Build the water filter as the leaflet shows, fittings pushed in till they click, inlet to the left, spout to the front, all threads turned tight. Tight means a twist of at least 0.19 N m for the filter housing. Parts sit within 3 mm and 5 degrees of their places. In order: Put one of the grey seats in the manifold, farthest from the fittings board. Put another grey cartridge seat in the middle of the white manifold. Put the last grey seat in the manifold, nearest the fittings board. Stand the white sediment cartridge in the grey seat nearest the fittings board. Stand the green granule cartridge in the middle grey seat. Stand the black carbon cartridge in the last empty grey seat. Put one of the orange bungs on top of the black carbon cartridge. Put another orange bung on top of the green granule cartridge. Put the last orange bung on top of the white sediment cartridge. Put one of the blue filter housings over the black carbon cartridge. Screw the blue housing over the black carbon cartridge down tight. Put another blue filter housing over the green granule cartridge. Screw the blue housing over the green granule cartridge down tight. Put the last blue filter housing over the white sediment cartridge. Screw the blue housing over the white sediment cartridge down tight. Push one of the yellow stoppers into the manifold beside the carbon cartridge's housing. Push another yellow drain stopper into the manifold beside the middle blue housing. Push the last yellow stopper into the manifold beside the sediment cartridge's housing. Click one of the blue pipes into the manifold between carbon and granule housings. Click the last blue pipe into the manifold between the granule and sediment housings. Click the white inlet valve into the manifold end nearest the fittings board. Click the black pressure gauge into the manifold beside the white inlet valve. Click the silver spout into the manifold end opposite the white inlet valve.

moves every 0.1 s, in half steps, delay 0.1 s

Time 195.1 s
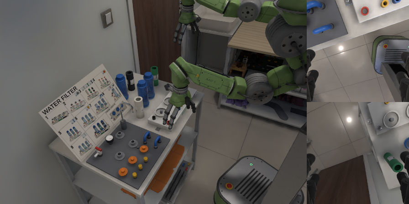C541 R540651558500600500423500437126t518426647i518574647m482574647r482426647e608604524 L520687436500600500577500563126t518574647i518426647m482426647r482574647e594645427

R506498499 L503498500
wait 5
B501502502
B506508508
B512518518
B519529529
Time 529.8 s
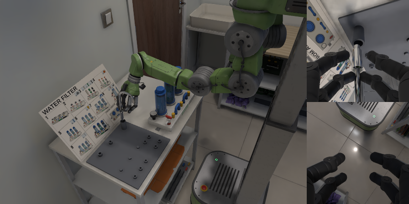C541 R625730571502596474400500493038t518473647i518527646m482527647r482473647e620646514 L454694462462586467566501425025t518521647i518479646m482490643r482510643e543643441

L549452573
L555458582
L559468586
L558472587
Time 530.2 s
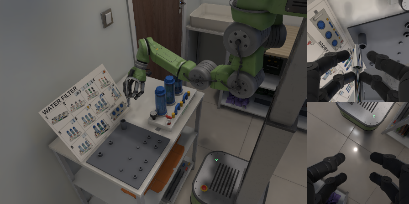C541 R625730571502596474400500493038t518473647i518527646m482527647r482473647e620646514 L464683476462586466566500425025t518521647i518479646m482490643r482510643e545638446

L559476586
L561478587
L562482586
L562484586
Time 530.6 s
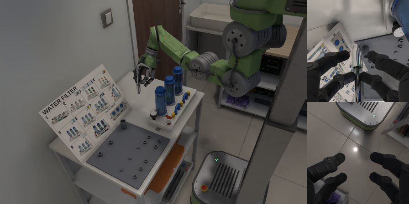C541 R625730572502596474400500493038t518473647i518527646m482527647r482473647e620646514 L476678495462586466566500425025t518521647i518479646m482490643r482510643e546633455

L565486585
L566486584
L568490582
L569492581
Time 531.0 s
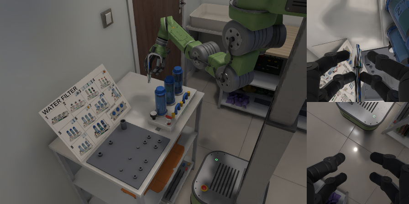C541 R625730572502596474400500493038t518473647i518527646m482527647r482473647e620646514 L490675513462586466567500425025t518521647i518479646m482490643r482510643e549626466

L573494576e518478555
L575498573
L579504568
L582510561
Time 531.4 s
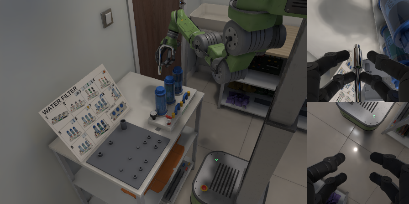C541 R625730572502596474400501493038t518473647i518527646m482527647r482473647e620647514 L506675530462586466567499425025t518521647i518479646m482490643r482510643e553621478

L585526545
L581540526
L567558502503498500500
L554572484
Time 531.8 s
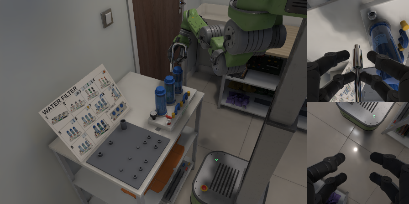C541 R625730572502596474400500493038t518473647i518527646m482527647r482473647e620647514 L523680541462586466567499425025t518521647i518479646m482490643r482510643e560618486

L533574478
L517564482
L506546489
L502528494
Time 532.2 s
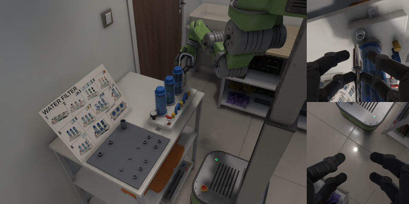C541 R625730571502596474400500493038t518473647i518527646m482527647r482473647e620647514 L531695538463586466567500426025t518521647i518479646m482490643r482510643e563625484

L502512497
hold
L501498496
hold
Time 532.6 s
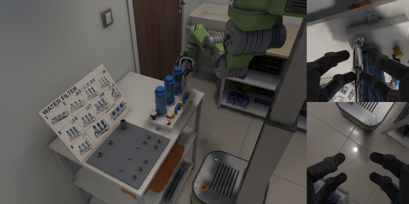C541 R625730572502596474400500493038t518473647i518527646m482527647r482473647e620647514 L531699537463586466567500426025t518521647i518479646m482490643r482510643e563627484

hold
hold
L500500497500500497500
L502502494499502489500
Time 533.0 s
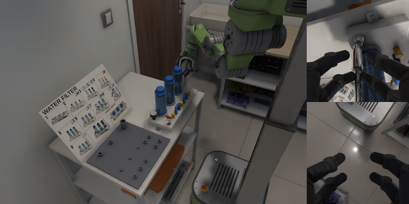C541 R625730572502596474400500493038t518473647i518527646m482527647r482473647e620647514 L531699537463586466567500426025t518521647i518479646m482490643r482510643e563627483

Re499498502 L502504494499502489500e493510497
L499506494
L499510494
L500508497
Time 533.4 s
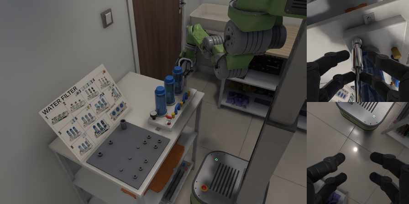C541 R625730572502596474400500493038t518473647i518527646m482527647r482473647e620647514 L531701537468588466566496425025t518521647i518479646m482490643r482510643e562629483

L501510498
L501510498
L502510497
L501508496501500498500
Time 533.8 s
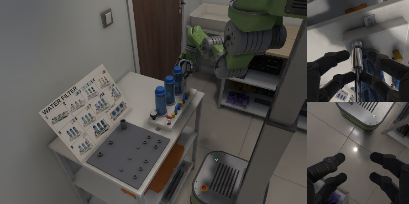C541 R625730572502596474400500493038t518473647i518527646m482527647r482473647e620646514 L531703537467588466566496425025t518521647i518479646m482490643r482510643e562629484

L501510496
L501512496
L501516496
L501520496
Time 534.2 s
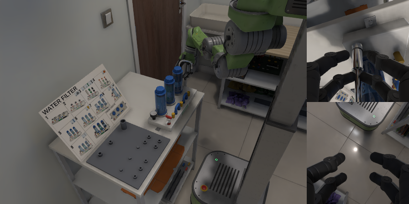C541 R625730571502596474400500493038t518473647i518527646m482527647r482473647e620646514 L531704537468588466566496425025t518521647i518479646m482490642r482510643e562630484

L501522496
L501526496r500487495
L500500497500500500500
L502498497500500497500
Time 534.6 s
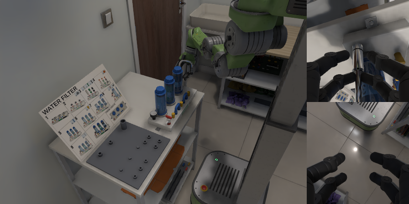C541 R626730571502597474400500493038t518473647i518527646m482527647r482473647e620647514 L531705537467588466567496425025t518521647i518479646m482491641r482511642e562630485

hold
L501502498r500485494
hold
L502502497
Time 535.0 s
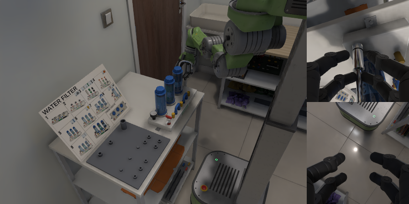C541 R625730572502596474400500493038t518473647i518527646m482527647r482473647e620647514 L531705537468588465566495425025t518521647i518479646m482492642r482512643e562630484

L502502497
L504498495
L504496495e502508494
L502494497
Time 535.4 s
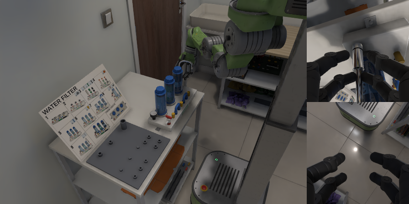C541 R625730572502596474400500493038t518473647i518527646m482527647r482473647e620646514 L531704537468588466566495425025t518521647i518479646m482491642r482512643e562630484

L502494497
L502494497
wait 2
Lm500510495r500490496
Lm500503499r500498499
